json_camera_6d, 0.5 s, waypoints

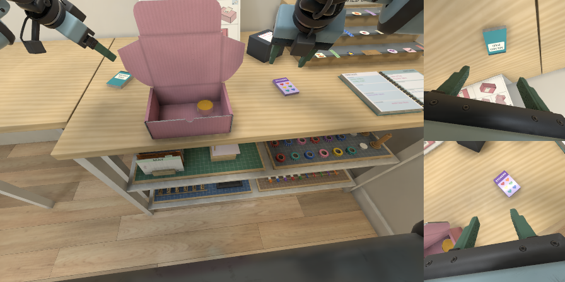R 186 -201 404, 11 12 99, 97 18 -13, 60. L -334 -276 483, 13 3 99, -80 -58 12, 92. Base. Camera 1161, 0 -60 -80
{"right": {"position": [0.186, -0.201, 0.404], "rotation": [0.195, -0.976, 0.096, 0.975, 0.182, -0.128], "gripper": 0.060}, "left": {"position": [-0.334, -0.276, 0.483], "rotation": [-0.583, 0.811, 0.056, -0.802, -0.585, 0.125], "gripper": 0.092}, "base": [0.000, 0.000, 0.000]}

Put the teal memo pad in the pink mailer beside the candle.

{"right": {"position": [0.186, -0.200, 0.404], "rotation": [0.195, -0.976, 0.096, 0.975, 0.183, -0.127], "gripper": 0.060}, "left": {"position": [-0.334, -0.272, 0.547], "rotation": [-0.234, 0.972, 0.014, -0.957, -0.233, 0.170], "gripper": 0.092}, "base": [0.000, 0.000, 0.000]}
